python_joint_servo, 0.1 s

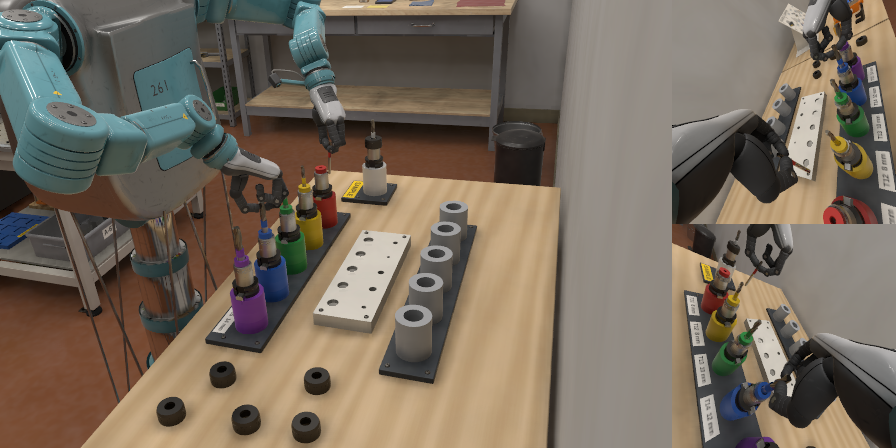R joints 77 47 -107 138 26 -64 72, 327 -98 190, 0 0 -100, 82 57 0, 2, tips 18 34 106, 19 57 108, 7 45 63. L joints 68 61 -87 131 49 -51 34, 370 155 212, 1 0 -100, -71 70 0, 0, tips 17 -36 106, 19 -53 108, 6 -44 66. Torso joints 476. Base. Camera 805 -1008 702, -31 83 -47, 95 32 -6
right.servo_j([1.336, 0.819, -1.871, 2.402, 0.452, -1.113, 1.249])
right.gripper.move(0.002)
right.move_thumb(0.018, 0.034, 0.106)
right.move_index(0.019, 0.057, 0.108)
right.move_middle(0.007, 0.045, 0.063)
left.servo_j([1.179, 1.063, -1.525, 2.279, 0.854, -0.892, 0.591])
left.gripper.move(0.000)
left.move_thumb(0.017, -0.036, 0.106)
left.move_index(0.019, -0.053, 0.108)
left.move_middle(0.006, -0.044, 0.066)
torso.move(0.476)
base.move(0.000, 0.000, 0.000)

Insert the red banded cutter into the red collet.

right.servo_j([1.324, 0.818, -1.875, 2.392, 0.437, -1.105, 1.249])
right.gripper.move(0.000)
right.move_thumb(0.018, 0.036, 0.105)
right.move_index(0.019, 0.053, 0.107)
left.servo_j([1.150, 1.208, -1.533, 2.358, 0.862, -0.836, 0.542])
left.move_thumb(0.018, -0.039, 0.105)
left.move_index(0.019, -0.050, 0.107)
left.move_middle(0.006, -0.044, 0.067)
